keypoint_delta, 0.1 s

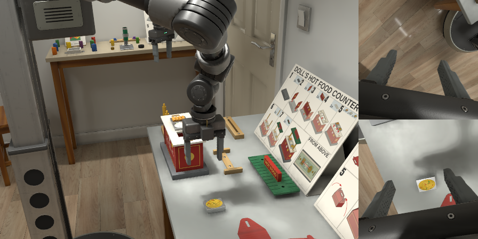R 47 564 956, 0 100 0, 98 0 21, 80. L -88 450 1612, 0 100 0, -65 0 -76, 68. Base. Camera 691, -2 42 91, 100 4 0

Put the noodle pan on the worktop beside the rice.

R514528456500500499500499499 L500500500 B500500500
